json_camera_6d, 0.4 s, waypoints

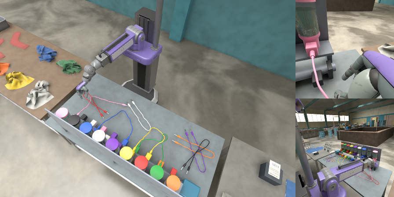R -529 -14 1346, 17 89 43, -93 29 -22, 9, tips 15 28 122, 15 67 123, 6 36 87, -9 32 78, -19 32 71. Base. Camera 1309, 6 -56 -83
{"arm": {"position": [-0.529, -0.014, 1.346], "rotation": [0.315, 0.360, -0.878, -0.933, 0.287, -0.217], "gripper": 0.009, "thumb": [0.015, 0.028, 0.122], "index": [0.015, 0.067, 0.123], "middle": [0.006, 0.036, 0.087], "ring": [-0.009, 0.032, 0.078], "little": [-0.019, 0.032, 0.071]}, "base": [0.000, 0.000, 0.000]}

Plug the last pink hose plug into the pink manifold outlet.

{"arm": {"position": [-0.534, -0.062, 1.402], "rotation": [0.686, 0.141, -0.714, -0.589, 0.683, -0.432], "gripper": 0.009, "thumb": [0.015, 0.027, 0.122], "index": [0.014, 0.068, 0.123], "middle": [0.006, 0.037, 0.087], "ring": [-0.009, 0.031, 0.077], "little": [-0.018, 0.033, 0.071]}, "base": [0.000, 0.000, 0.000]}
